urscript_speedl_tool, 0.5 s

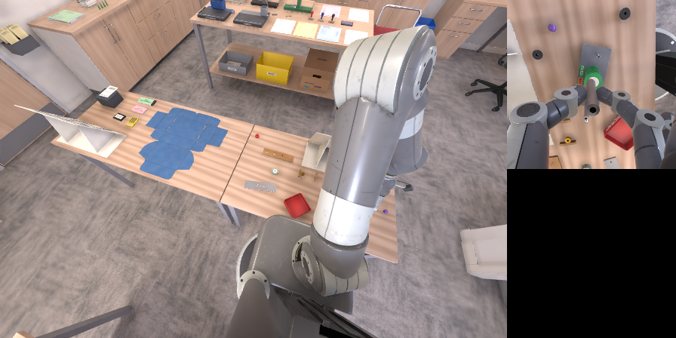R 484 712 263, 11 99 -7, -53 0 -85, 9, tips 0 -17 176, 30 109 169, 0 15 178, -30 109 169. Base. Camera 1722, 0 88 48, 100 0 0

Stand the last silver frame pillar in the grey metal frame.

speedl(in_tool([0.063, 0.023, 0.058, -0.03, -0.01, 0.21]), a=5)
rq_move(255)
set_thumb([0.000, -0.001, 0.001])
set_index([0.000, -0.011, 0.006])
set_middle([0.000, 0.002, 0.000])
set_ring([0.000, -0.011, 0.006])
set_base([0.000, 0.000, 0.000])
